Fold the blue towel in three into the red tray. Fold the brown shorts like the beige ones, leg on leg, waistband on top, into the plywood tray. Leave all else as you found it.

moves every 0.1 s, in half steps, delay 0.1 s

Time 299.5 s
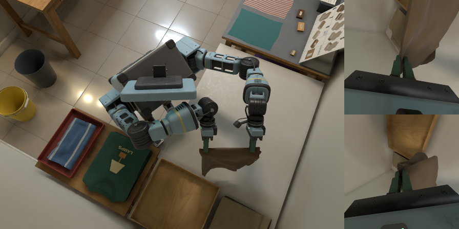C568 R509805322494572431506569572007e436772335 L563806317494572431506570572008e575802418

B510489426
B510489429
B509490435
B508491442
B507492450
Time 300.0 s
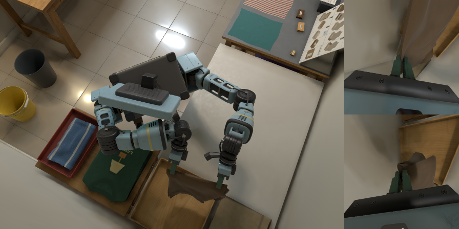C568 R471805300476572435525569568007e406772333 L522806281476572435525570567008e562802377

B506494459
R501500502498500501500 B505496468
B503497477
R501498502 B501498488
hold
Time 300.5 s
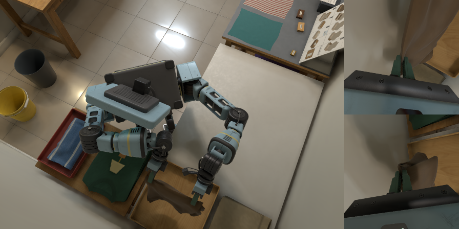C568 R452806294467572439533570564007e393772334 L499806269468572438533570564008e553802361

hold
hold
hold
hold
hold
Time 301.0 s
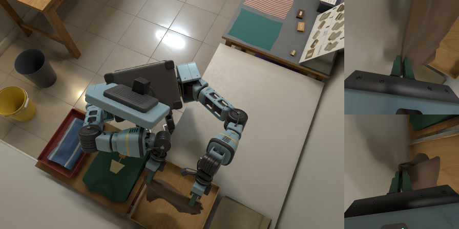C568 R452805294467572439533570564007e393772334 L499806269467572438533570564008e553802361

hold
hold
hold
hold
hold
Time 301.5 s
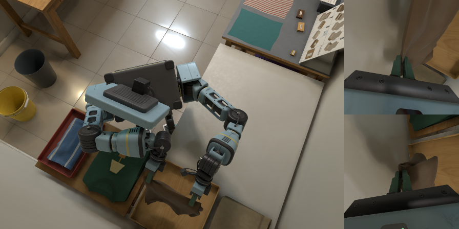C568 R452805294467572439533570563007e393772334 L499806269467572438533570564008e553802361

hold
hold
hold
hold
hold
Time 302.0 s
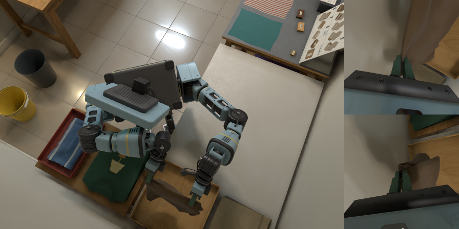C568 R452805294467572439533570563007e393772334 L499806269467572438533570564008e553802361

hold
hold
hold
hold
hold
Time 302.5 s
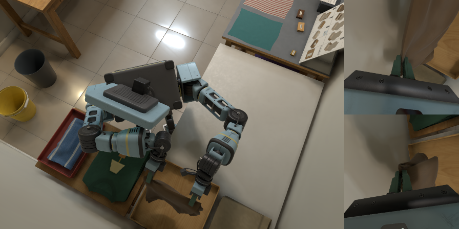C568 R452805294467572439533570563007e393772334 L499806269467572438533570564008e553802361

hold
hold
hold
hold
hold
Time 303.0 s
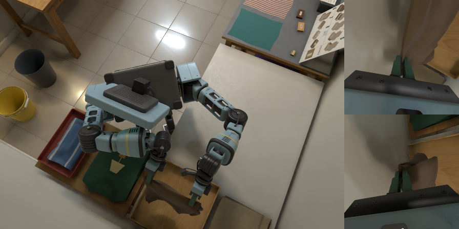C568 R452805294467572439533570563007e393772334 L499806269467572438533570564008e553802361

hold
hold
hold
hold
hold
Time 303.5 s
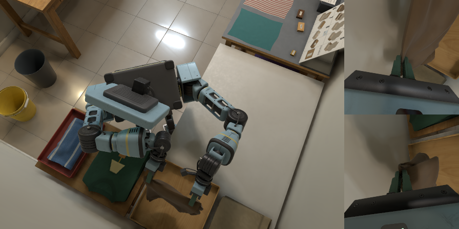C568 R452805294467572439533570563007e393772334 L499806269467572438533570564008e553802361

hold
hold
hold
R497500495498500501500 L497500495498500501500
R495500485 L496500487
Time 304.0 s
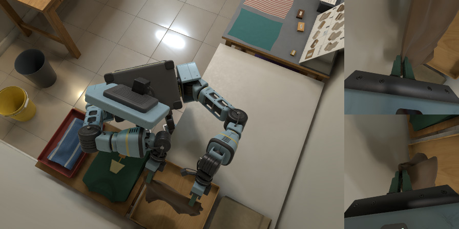C568 R452805294467572438533570563007e393772334 L499806269467572438533570563008e553802361

R492502475496500502500 L493502477496500502500
R491504469495500503500 L490504469495500503500
R490506465495500503500 L490506465495500503500
R489506463495500503500 L489508463495500503500
R487510464493500503500 L487508464493500503500
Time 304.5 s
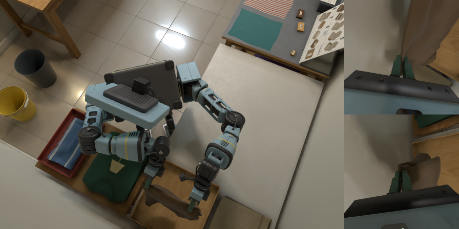C568 R449807286466569436532573561007e392774332 L497807261466569436532573561008e548803357

R488510466493500503500 L488510466493500503500
R489512468493500503500 L488510466493500503500
R489512468495500503500 L487512469492500502500
R487514469495500503500 L485512469492500502500
R485514469493500503500e491506495 L486514471493500503500
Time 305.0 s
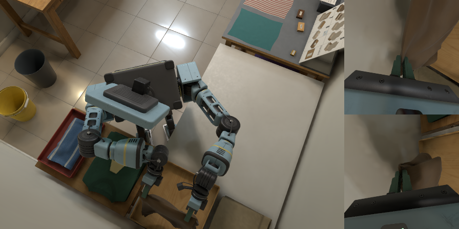C568 R446810277464564432530577556007e390777330 L493811252464564432530577556008e543806353

R484516472495498503500e489504496 L486516471495500503500
R484516472495498503500 L486516471495500503500
R484520472495500503500 L483518470495500503500
R486522471495500503500 L486522471495500503500
R487526473495500503500 L487526473495500503500
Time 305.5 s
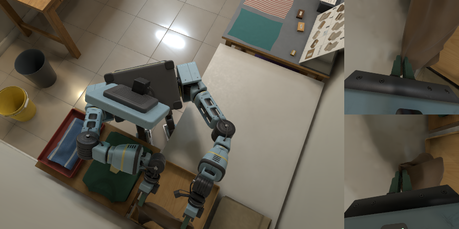C568 R442815269462559429528581552007e388780328 L489816243463559429528580552008e537810349

R487528477495500503500 L489526477495500503500
R489528481 L489528481495500503500
R490530485498500501500 L492530484
R494532487 L494532487500500500500
R496534491502500499500 L495534489502500499500
